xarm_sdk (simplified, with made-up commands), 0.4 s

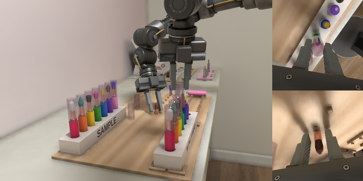R 516 -219 31, -23 40 -88, -87 -50 0, 28. L 427 14 174, 3 -20 -98, -99 -17 0, 23. Base. Camera 424 650 315, 18 -95 -24, -98 -18 -4
right.set_servo_cartesian([516.3, -219.0, 31.1, 179.9, 27.9, -60.1])
right.set_gripper_position(216)
left.set_servo_cartesian([427.0, 13.8, 174.0, 180.0, -12.0, -80.2])
left.set_gripper_position(180)
base.move(0.0, 0.0, 0.0)

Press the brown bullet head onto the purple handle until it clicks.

right.set_servo_cartesian([515.3, -218.3, 28.6, 180.0, 27.9, -60.1])
right.set_gripper_position(0)
left.set_servo_cartesian([426.3, 14.1, 143.6, 180.1, -12.0, -80.2])
left.set_gripper_position(151)
